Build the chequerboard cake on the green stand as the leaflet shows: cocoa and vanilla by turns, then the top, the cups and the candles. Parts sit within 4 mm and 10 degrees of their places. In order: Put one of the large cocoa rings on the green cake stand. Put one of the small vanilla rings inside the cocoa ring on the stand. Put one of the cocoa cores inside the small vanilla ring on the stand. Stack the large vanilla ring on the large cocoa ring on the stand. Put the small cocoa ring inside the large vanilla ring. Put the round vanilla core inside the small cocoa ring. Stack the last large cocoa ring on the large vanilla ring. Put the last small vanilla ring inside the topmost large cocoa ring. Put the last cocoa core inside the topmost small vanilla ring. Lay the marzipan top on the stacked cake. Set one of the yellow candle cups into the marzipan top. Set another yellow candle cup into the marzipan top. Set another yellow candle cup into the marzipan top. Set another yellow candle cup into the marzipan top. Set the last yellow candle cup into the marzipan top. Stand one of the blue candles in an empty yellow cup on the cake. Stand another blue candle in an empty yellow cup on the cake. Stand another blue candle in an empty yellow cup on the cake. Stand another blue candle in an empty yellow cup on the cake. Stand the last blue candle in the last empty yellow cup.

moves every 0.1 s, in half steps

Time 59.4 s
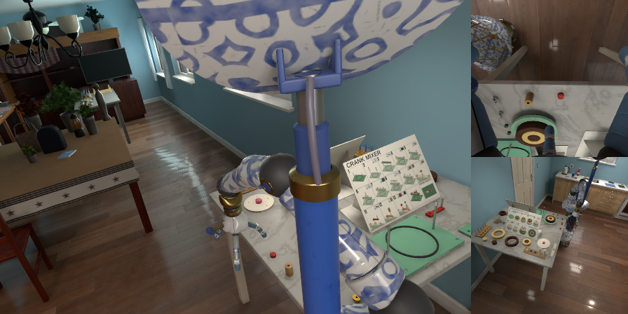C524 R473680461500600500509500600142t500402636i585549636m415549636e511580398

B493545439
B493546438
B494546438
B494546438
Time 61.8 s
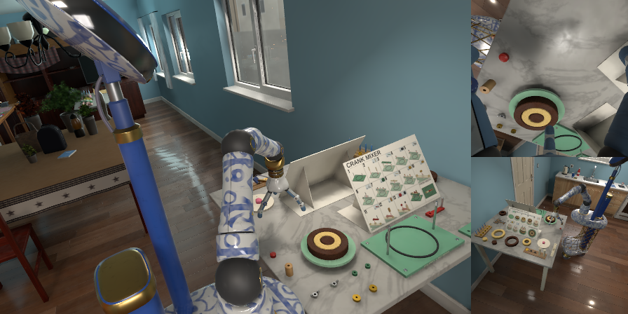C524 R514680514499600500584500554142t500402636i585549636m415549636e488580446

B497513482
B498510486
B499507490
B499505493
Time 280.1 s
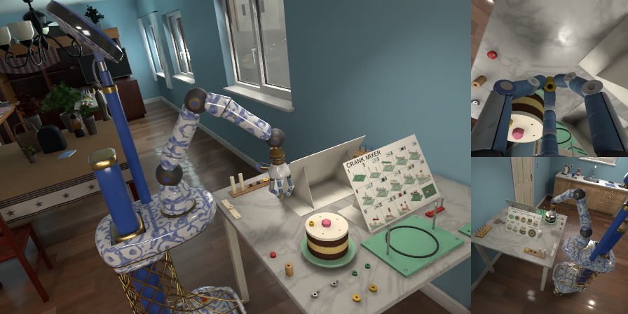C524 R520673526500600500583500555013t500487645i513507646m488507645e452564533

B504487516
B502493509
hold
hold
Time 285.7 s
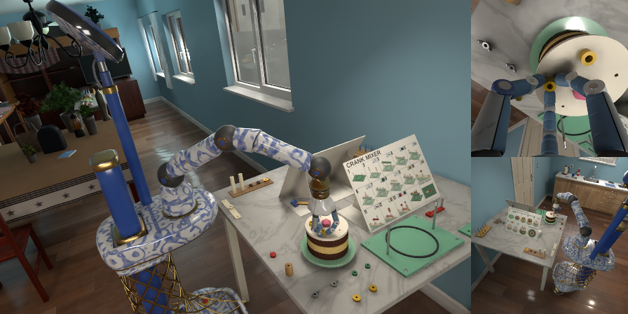C524 R547681472500600500571500571019t500484646i515509646m485509646e476594504

R498466502t500493500i505503500
R491452515500502500500
R482446533500506500500t500497501i502501501m498501501
R469456558500508500500m499501501
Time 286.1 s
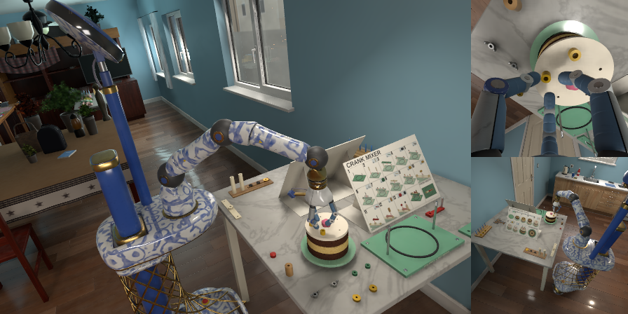C524 R546671475501600500572500569030t500477646i520512646m480512646e473588506

R458474576500508502500
R455488587500506502500
R457500590500508502500
R457508590500508502500
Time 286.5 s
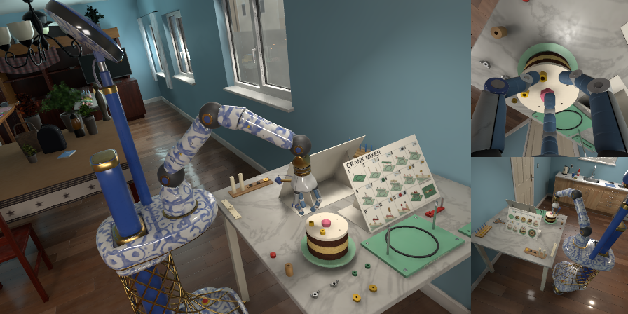C524 R536668493501600499576500565032t500476647i521512647m480512647e464574517

R457512590500508502500
R456514582502508500500
R460516570502506500500
R469514554502504502500
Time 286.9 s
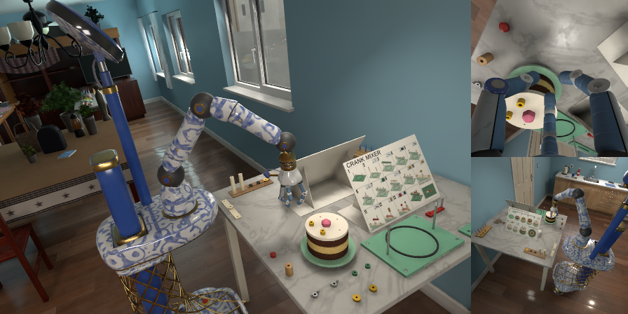C524 R526671510501600499580499561032t500476647i521512647m480512647e457567525

R478510537
R489504519500502502500
hold
hold
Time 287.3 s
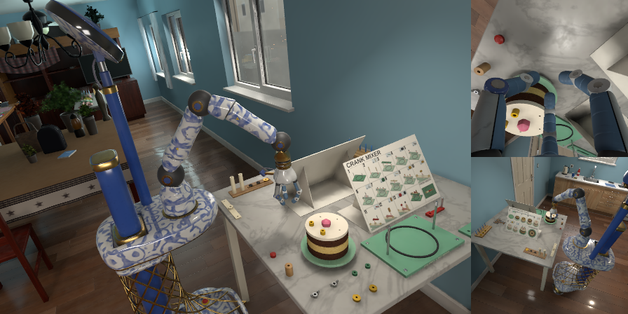C524 R523673515500600499580500559032t500476647i521512647m480512647e456566527

hold
R500500500
hold
B499502498
B498505494
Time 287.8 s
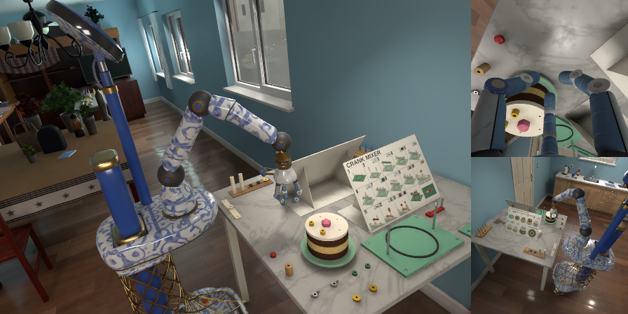C524 R523673515500600500581500559032t500476647i521512647m480512647e456566527

B498508489
B497512484
B495516480
B494519476
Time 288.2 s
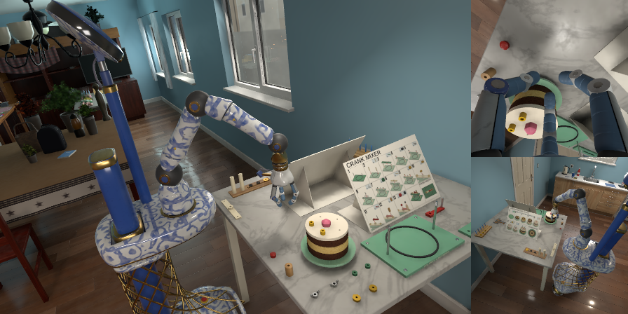C524 R519673513500600500583500556032t500476647i521512647m480512647e452566528

B493523470
B492526466
B491529463
B491532459
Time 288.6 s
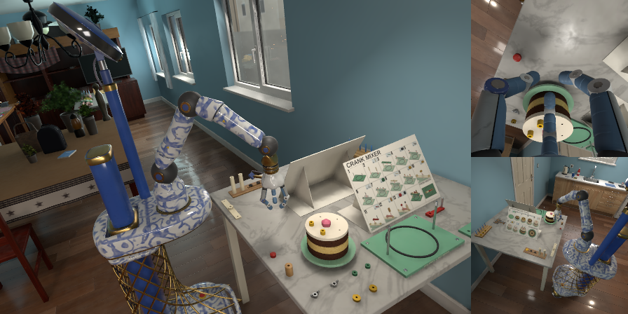C524 R509673510500600500588500547032t500476647i521512647m480512647e444566531

B490535456
B489538451
B489540448
B488542447
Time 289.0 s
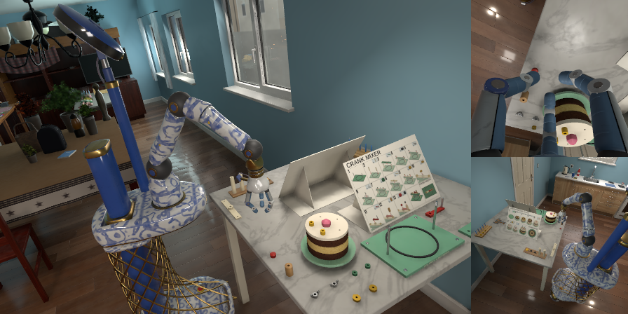C524 R494673506500600500594500534032t500476647i521512647m480512647e434566537

B487545444
B487547441
B487548439
B487549438
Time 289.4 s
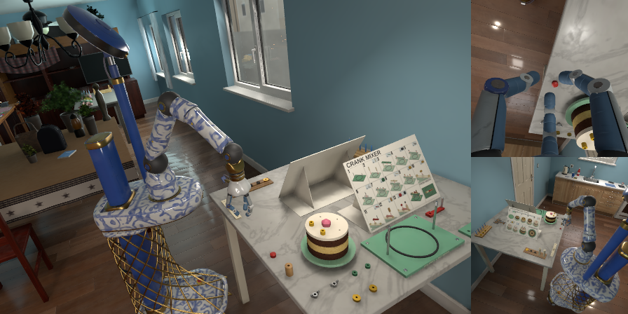C524 R476673505500600500599500516032t500476647i521512647m480512647e422566546

B487549437
B487550436
B486551435
B486552434
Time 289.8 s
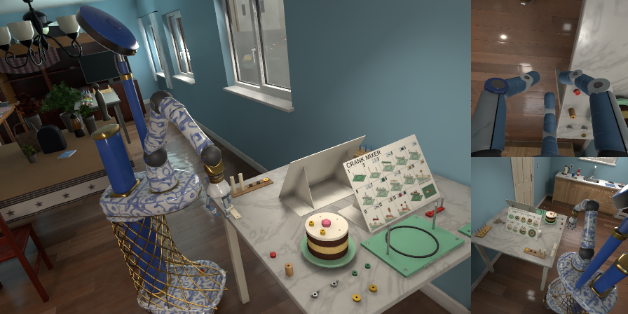C524 R456673508500600500600500497032t500476647i521512647m480512647e411566559

B486552435
B487551435
B487551435
B487550436
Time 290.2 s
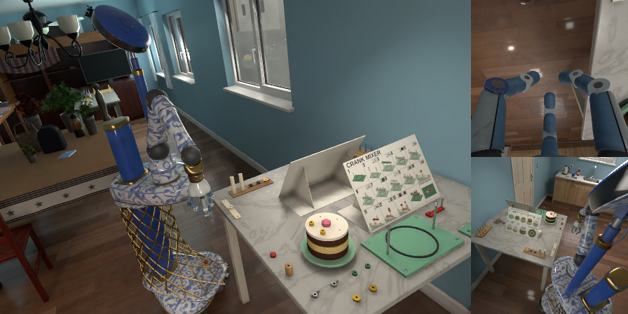C524 R437673514500600500597500477032t500476647i521512647m480512647e403566573

B487548439
B487547440
B487546442
B488544445
